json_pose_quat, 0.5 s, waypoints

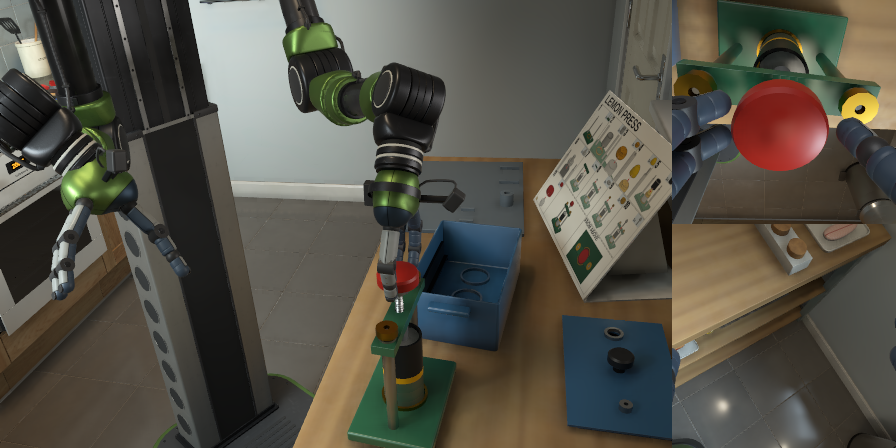R 455 -357 333, 67 -24 -71, 1 -95 32, 126, tips 0 -75 146, 12 74 147, -12 74 147. L 618 -57 244, -1 -3 -100, 46 -89 2, 64, tips 0 41 146, 12 -40 146, -12 -40 146. Base. Camera 1102 -580 707, -67 58 -47, 69 72 -9
{"right": {"position": [0.455, -0.357, 0.333], "rotation": [0.151, 0.922, 0.061, 0.351], "gripper": 0.126, "thumb": [0.000, -0.075, 0.146], "index": [0.012, 0.074, 0.147], "middle": [-0.012, 0.074, 0.147]}, "left": {"position": [0.618, -0.057, 0.244], "rotation": [0.012, 0.971, 0.238, -0.009], "gripper": 0.064, "thumb": [0.000, 0.041, 0.146], "index": [0.012, -0.040, 0.146], "middle": [-0.012, -0.040, 0.146]}, "base": [0.000, 0.000, 0.000]}

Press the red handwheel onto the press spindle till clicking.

{"right": {"rotation": [0.150, 0.922, 0.061, 0.351]}, "left": {"position": [0.607, -0.052, 0.285], "rotation": [0.026, 0.970, 0.237, 0.043]}, "base": [0.000, 0.000, 0.001]}
